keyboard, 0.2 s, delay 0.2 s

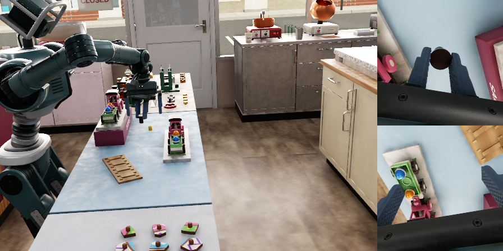R -192 455 1532, 1 100 5, -100 1 -4, 110. L -231 531 1724, -11 98 -17, -85 0 53, 26. Base. Camera 1508, -2 32 95, 100 5 0

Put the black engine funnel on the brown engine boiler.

R> a7 r2 s13 L> d39 r9 w22 q8 x3
